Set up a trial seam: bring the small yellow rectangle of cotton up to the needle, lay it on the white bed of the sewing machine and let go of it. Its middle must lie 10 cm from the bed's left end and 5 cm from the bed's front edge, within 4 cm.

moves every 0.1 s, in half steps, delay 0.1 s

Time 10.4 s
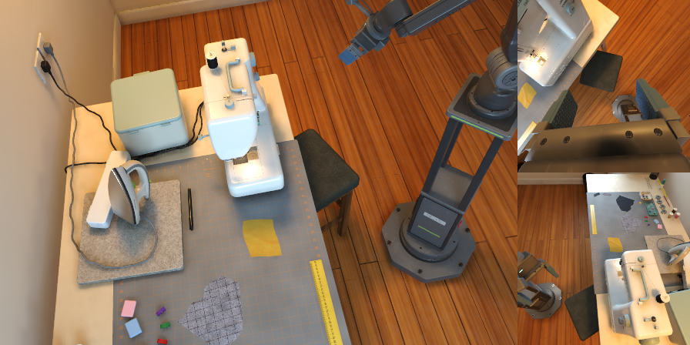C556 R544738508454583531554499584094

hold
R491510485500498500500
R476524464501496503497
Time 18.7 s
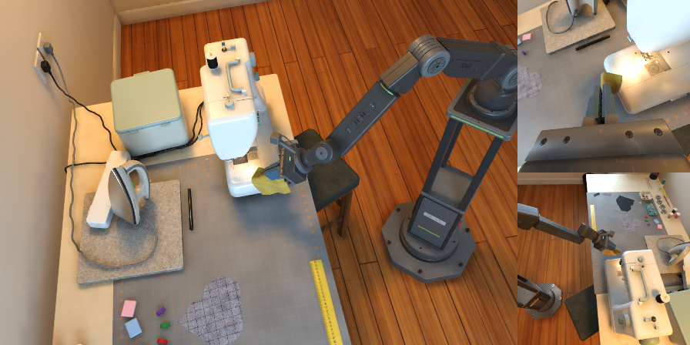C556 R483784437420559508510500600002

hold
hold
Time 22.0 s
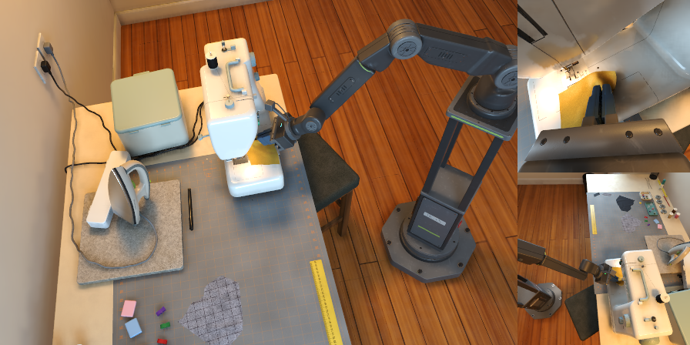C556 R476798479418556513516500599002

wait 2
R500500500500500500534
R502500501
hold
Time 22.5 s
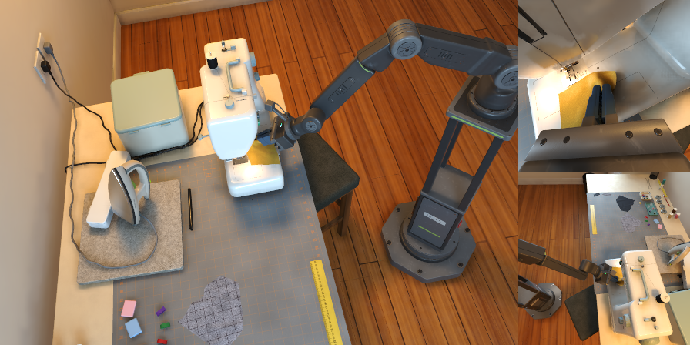C556 R476798479418556513516500599004

R500500500
hold
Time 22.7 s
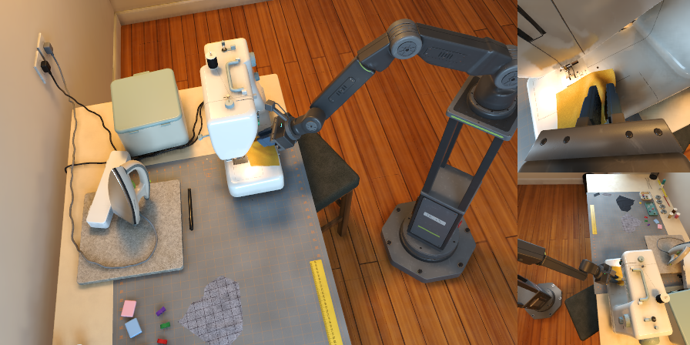C556 R476798479418556513516500599022

hold
R500500500500500500504
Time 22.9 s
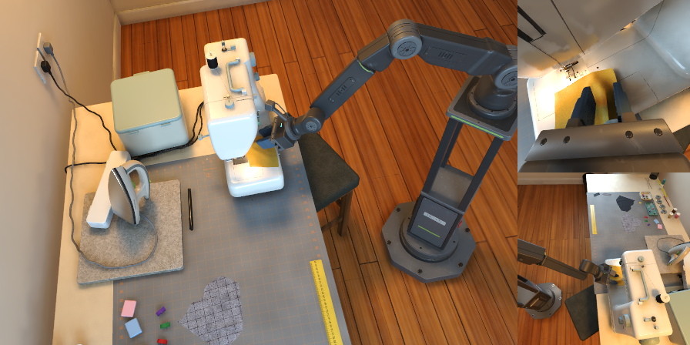C556 R476798479418556513516500599035

R506486501
R513466501500500500535
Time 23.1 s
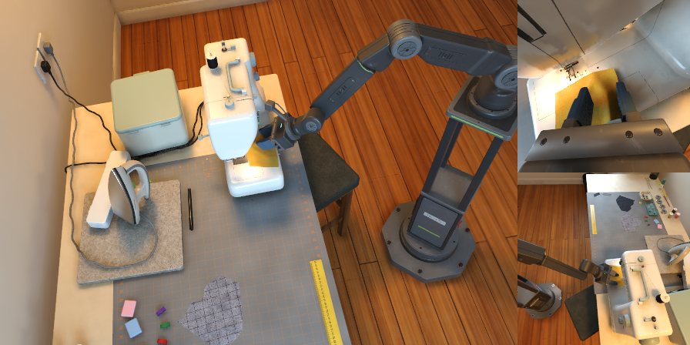C556 R476798479418556513516500599039

R528448501
R547442501500500500532
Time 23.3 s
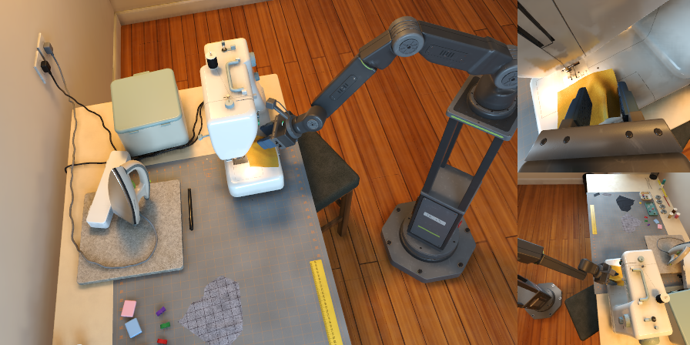C556 R478794479418556513516500599053

R559444499
R567452499
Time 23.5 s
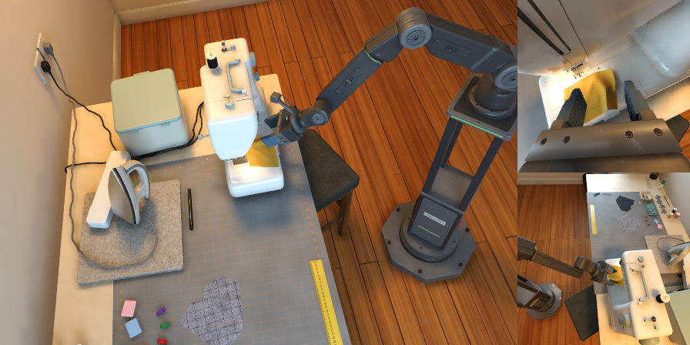C556 R484788479418556513516500599071

R561462500
R549470500
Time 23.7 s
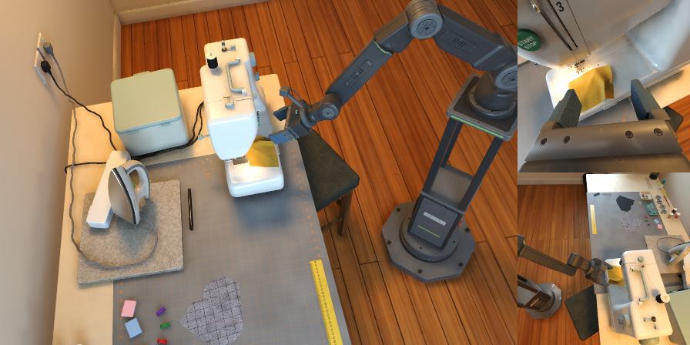C556 R491783479418556513516500599080

R529484499
R510494499
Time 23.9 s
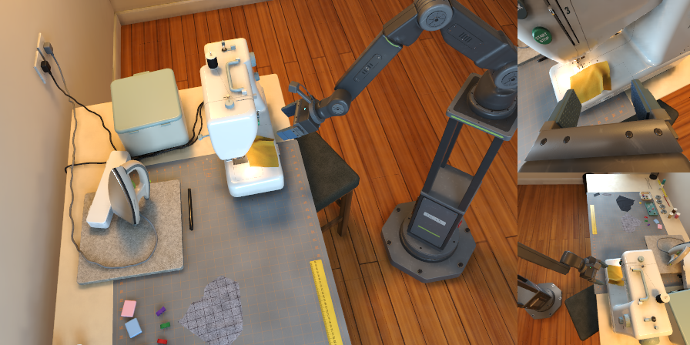C556 R495781479418555513516500599080

R502500501
hold
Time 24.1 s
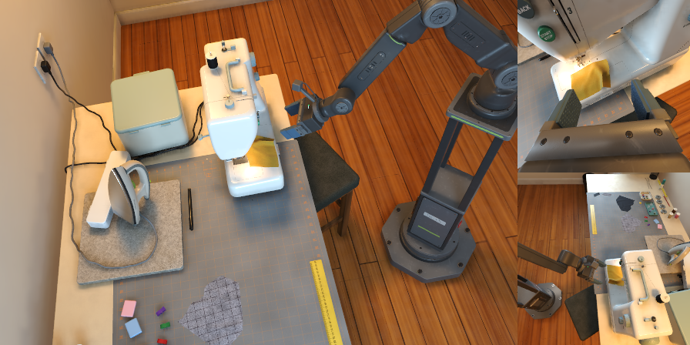C556 R496780479418556513516500599080

hold
hold
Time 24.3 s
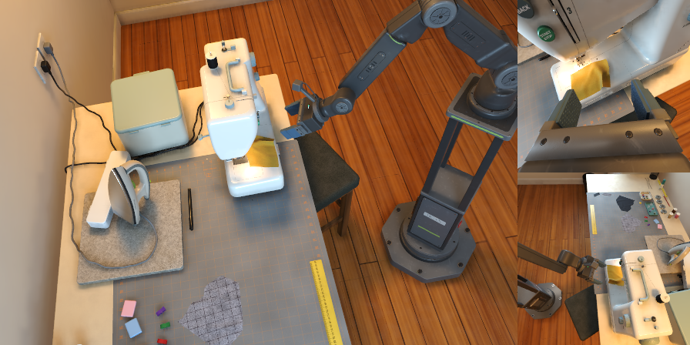C556 R496780479418556513516500599080

hold
hold
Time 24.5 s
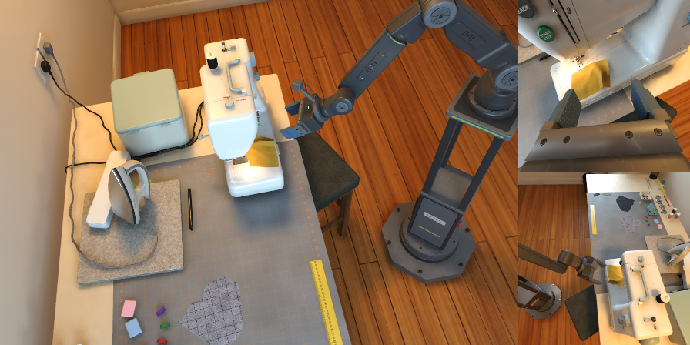C556 R496780479418556513516500599080

hold
hold
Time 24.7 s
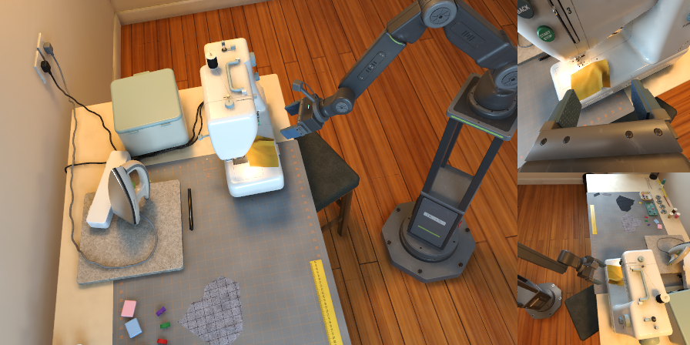C556 R496780479418556513516500599080

done
